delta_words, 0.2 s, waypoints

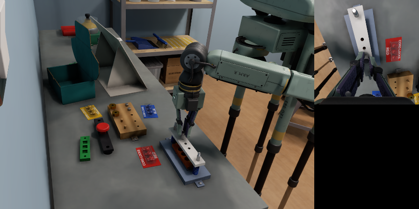R 119 500 690, 0 100 0, -99 0 -17, 11. Base. Camera 611, 4 51 86, 100 -7 0

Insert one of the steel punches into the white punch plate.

R down 5 close 11 B500500500
